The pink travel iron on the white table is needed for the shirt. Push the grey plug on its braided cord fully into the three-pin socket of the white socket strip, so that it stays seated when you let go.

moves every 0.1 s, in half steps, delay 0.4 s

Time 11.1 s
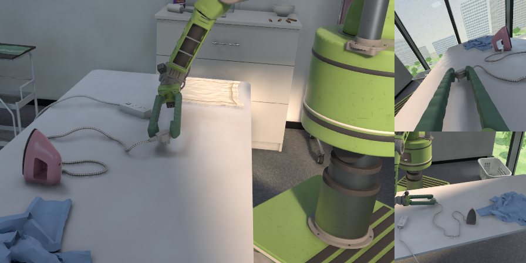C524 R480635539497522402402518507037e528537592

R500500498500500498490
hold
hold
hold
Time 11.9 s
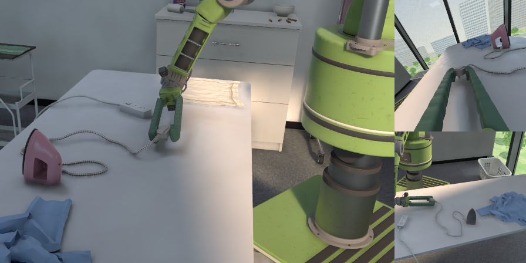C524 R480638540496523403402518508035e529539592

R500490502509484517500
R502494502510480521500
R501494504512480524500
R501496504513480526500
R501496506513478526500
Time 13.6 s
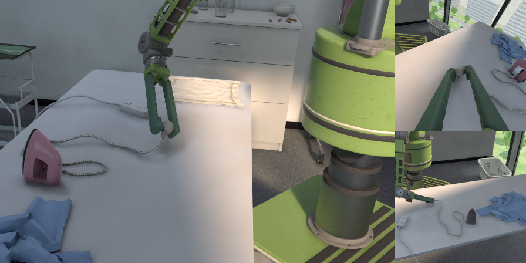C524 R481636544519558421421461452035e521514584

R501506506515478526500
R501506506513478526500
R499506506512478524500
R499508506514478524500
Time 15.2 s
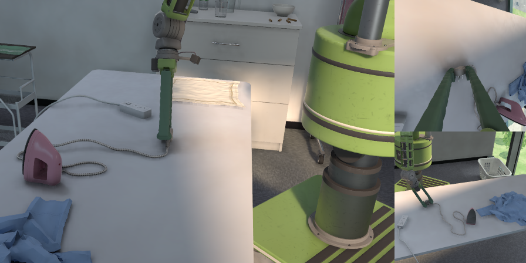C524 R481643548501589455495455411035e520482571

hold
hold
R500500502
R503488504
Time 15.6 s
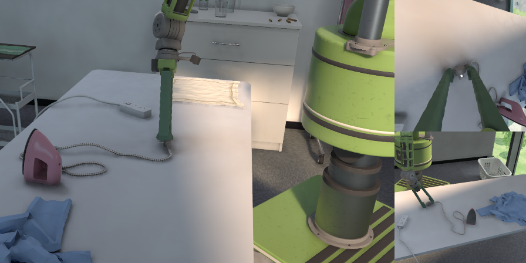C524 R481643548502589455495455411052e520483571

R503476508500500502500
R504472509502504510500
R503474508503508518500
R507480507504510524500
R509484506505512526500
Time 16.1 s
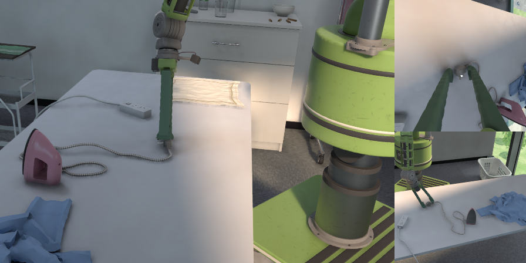C524 R481642548502590456495456410052e521481571

R511486506505512526500
R511488504504510524500
R509490505504510524500
R511492504504510524500
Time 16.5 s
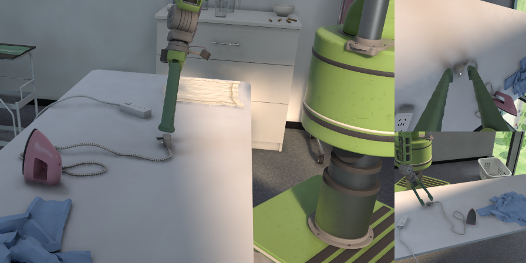C524 R482636550488590458496457410052e525472573

R511492504506510523500
R511494504506510521500
R511496504503508516500
R509498505501504508500
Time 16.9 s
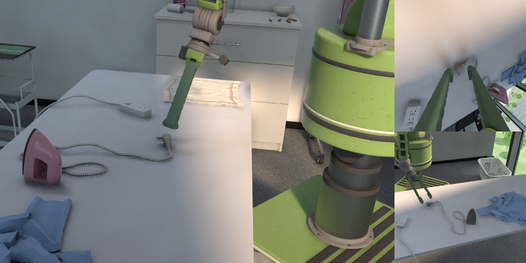C524 R485634551468587463496459409052e528467575

R505498503
hold
hold
hold
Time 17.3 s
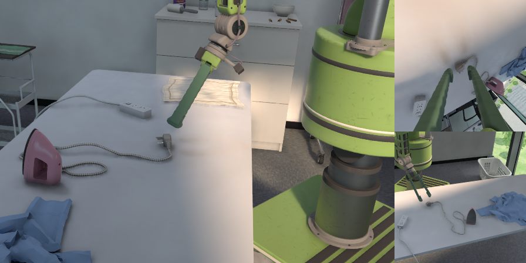C524 R487632552453582469495462408052e529468577

R495512495500490502500
R492522489501480504500
R488528488501476504500
R487530486501474504500
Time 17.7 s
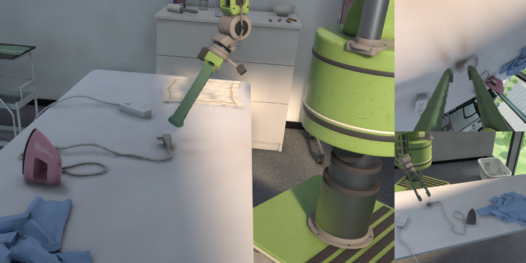C524 R488632553452582469495462407052e529468578

R487530486498482502500
R488526488498492500500
R490518492
R493512495502500500460
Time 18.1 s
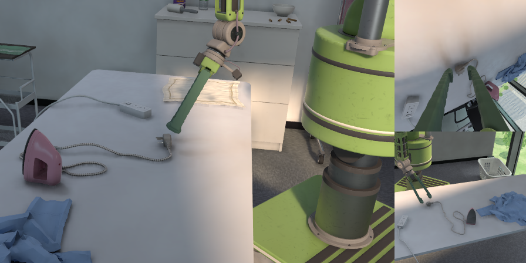C524 R486637550455581463510463408052e528472579

R496506501502500500460
R499504504500500500460
R499504504
R500502502500500502460
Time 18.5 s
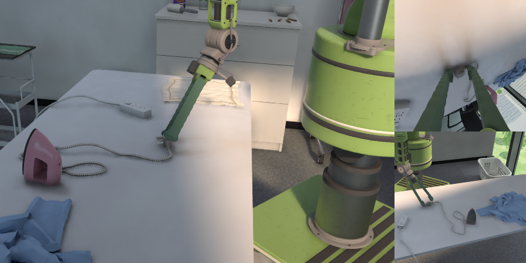C524 R484642548457580459516462409052e525479580

R500500500500500502462
hold
hold
R500494500499504492500
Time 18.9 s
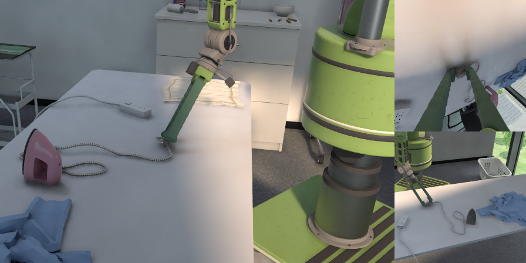C524 R483643549457581460516463409038e525479579

R500490500498508486500
R502488500496512480500
R502490500495514474500
R500492500495516470500
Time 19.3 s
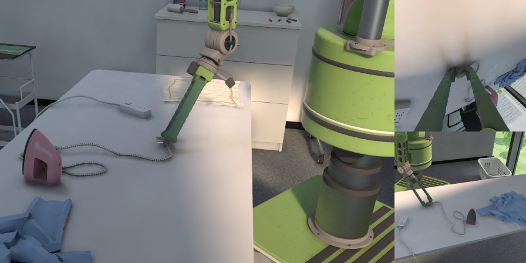C524 R484643549457581460516463409037e525480580

R500494500495516470500
R502494502495518470500
R502492502494518468500
R502492500494518468500
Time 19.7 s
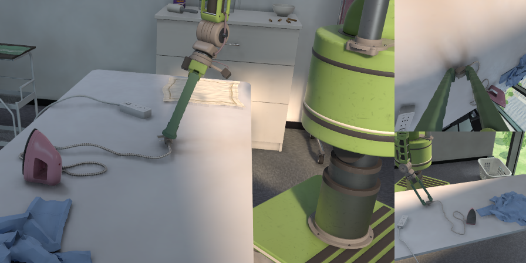C524 R484640548467586461500458409037e525475576

R502492500494518468500
R502494502494518468500
R502494502494518468500
R504494499494518468500
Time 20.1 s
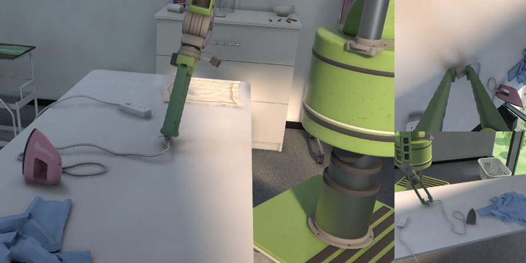C524 R484638549482590460479457412037e525472572

R504492499494518468500
R502492500495518470500
R502492502495518470500
R502494502494518468500
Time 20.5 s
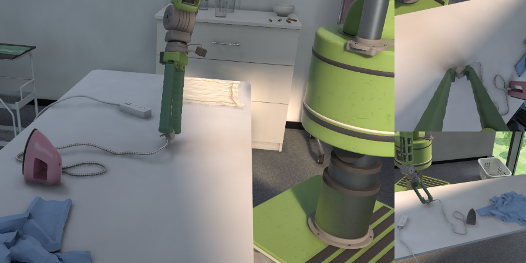C524 R484637549499591458458461418037e524474571

R502494502494518468500
R502496502493518471500
R502498502493518471500
R502502502495518470500
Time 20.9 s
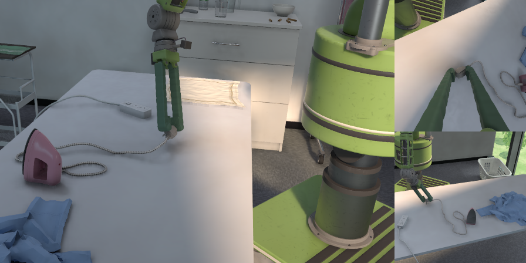C524 R485635549514587453439470426037e521479571

R502506502495518470500
R502508502494518468500
R500508502494518468500
R500508500495518470500
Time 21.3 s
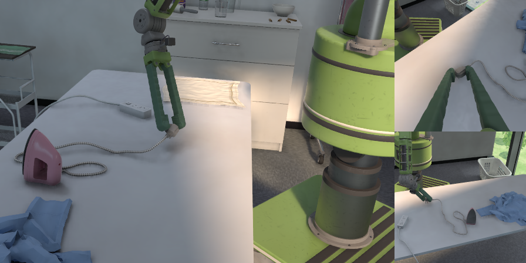C524 R486634549527580446425483436037e519490573

R502506500495518472500
R502506500495516474500
R502508498496514478500
R502510498497510484500
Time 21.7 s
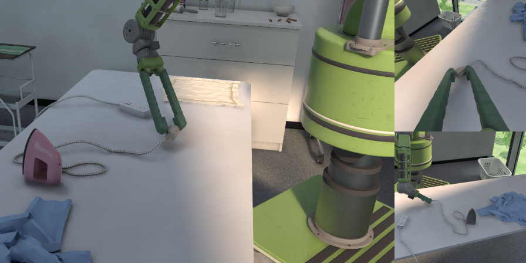C524 R486636550538570439415500447037e517506576

R500510500498508490500
hold
R500502500500502498500
hold
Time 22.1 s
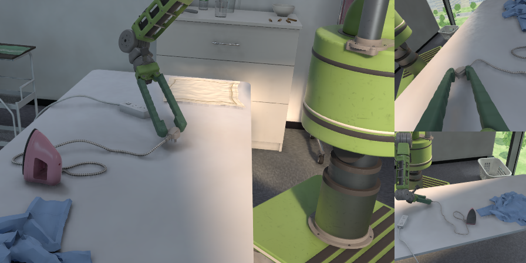C524 R486637549543561434411513456037e518522578

hold
hold
hold
R498508500499502496500
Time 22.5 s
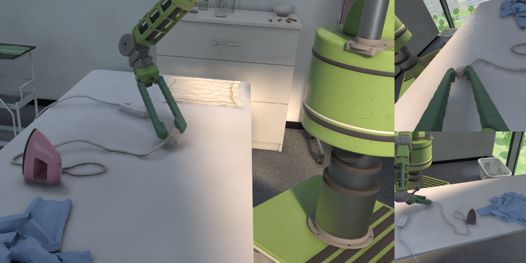C524 R486638549543559431411517458037e519528578

R498514500497502494500
R500516500497502496500
R498514500502502500500
R498516500515500505500
R498518500528498511500
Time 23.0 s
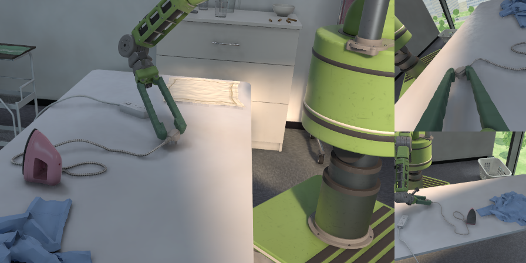C524 R486639549543558431411518459037e519530578

R500520500535498516500
R500520500537496516500
R502520500537496516500
R502520500537494516500
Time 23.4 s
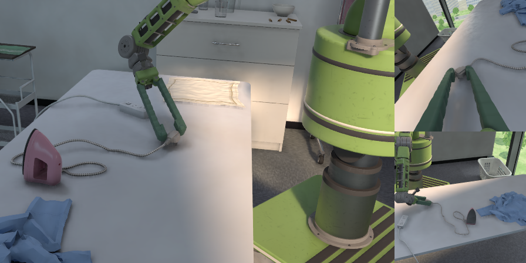C524 R486640549543561434410519460037e519530578

R504522499537494516500
R504522499537494516500
R504522499537496516500
R506522499537496516500
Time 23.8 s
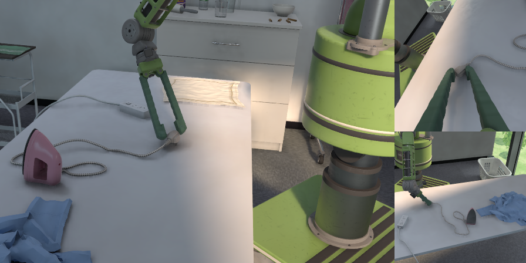C524 R486640549535582454409518463037e516502571

R506522499537494516500
R506522499537494516500
R506522499537496516500
R506522501537496516500
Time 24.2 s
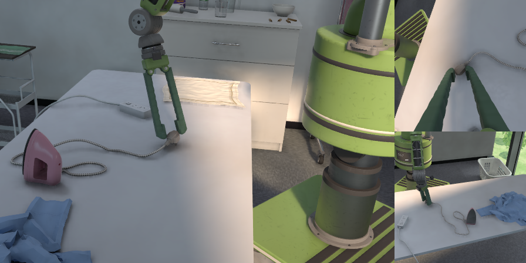C524 R486640549526593475408516464037e517483559

R508522499535496514500
R508522499533496514500
R506520499522496510500
R506516499509498503500
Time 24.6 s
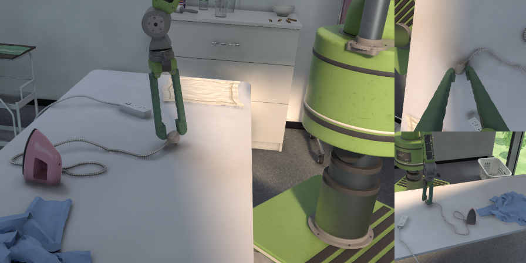C524 R486639549515599503407515465037e519473545

hold
R506516501
hold
hold
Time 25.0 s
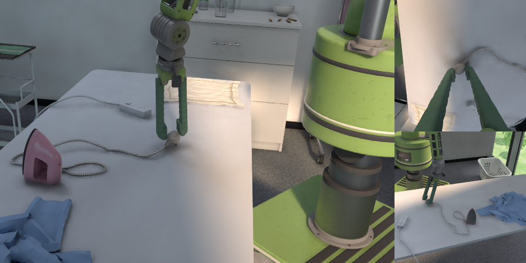C524 R486639549503596526407512466036e520470531

R502496510
R496476521500498498500
R486466535496486499500
R477466545492474501500
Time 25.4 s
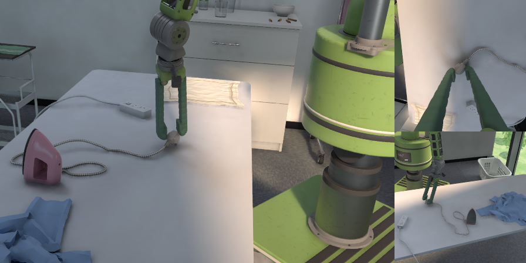C524 R486639549503596526407512466035e520470531

R475474545490468502500
R483484531492474501500
hold
hold
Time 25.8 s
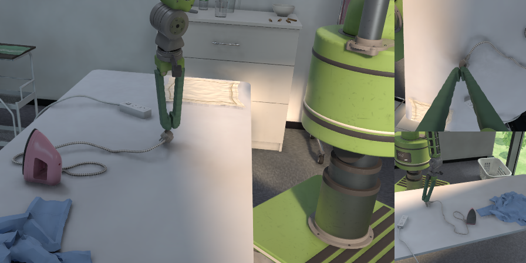C524 R483633555501597524410511459000e522466535

hold
hold
R504502499494506501500
R508504497488514502500
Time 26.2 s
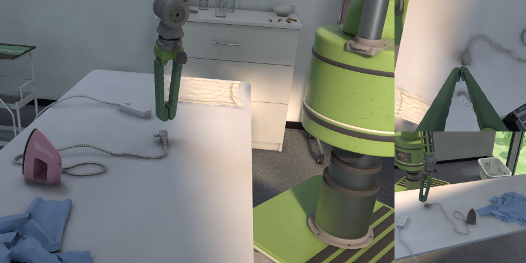C524 R480630560497598519416508446000e524462543

R508504497485520505500
R507502495481524505500
R505502495479526506500
R504502497477528506500
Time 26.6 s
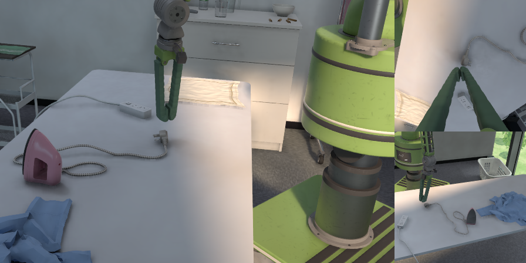C524 R481631560497599517415506448000e524462543

R504502497477528506500
R504502497477528506540
R505502495477528506540
R503502495477528506540
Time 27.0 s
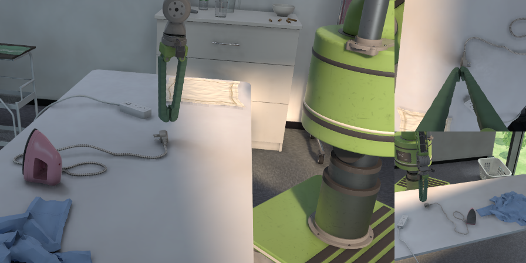C524 R482631559495600503406496465000e525461550

R501500496477528506540
R501500496477530508540
R501502496477530508538
R502502498475530507500
